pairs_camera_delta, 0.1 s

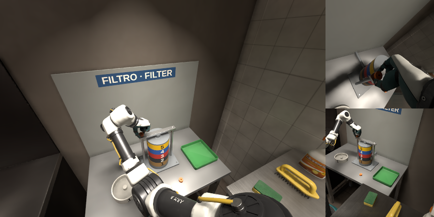R -122 145 703, 0 85 52, 59 -42 69, 10, tips 15 28 124, 16 63 125, 7 44 64, -10 41 57, -22 41 52. Base. Camera 790, 0 -85 -52

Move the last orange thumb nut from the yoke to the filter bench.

position x=+0 y=+0 z=+0 rotation rx=-0.1 ry=-0.9 rz=-0.5 grip=-10 thumb thumb_x=+2 thumb_y=+19 thumb_z=-6 index index_x=+3 index_y=-20 index_z=-7 middle middle_x=+0 middle_y=+1 middle_z=-2 ring ring_x=-1 ring_y=+1 ring_z=-1 little little_x=+0 little_y=+1 little_z=-1 | base forward=+0 left=+0 turn_left=+0.0
